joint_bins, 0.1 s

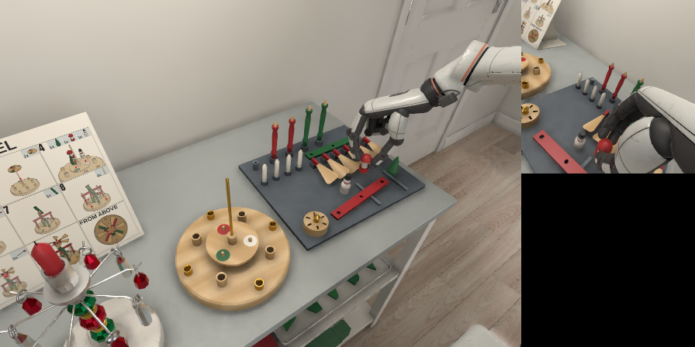R joints 35 14 102 25 71 -91, 574 -160 110, -9 25 -97, 94 35 0, 21, tips 21 46 176, 33 87 178, 8 89 178, -14 61 80, -31 59 72. Torso joints 395. Base. Camera 188 417 644, 61 -40 -68, -55 -84 1

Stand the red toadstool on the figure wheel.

122 123 128 126 130 132 13 128 128 128 128 128 128 128 128 128 128 128 128 128 128 128 128 128 128 128
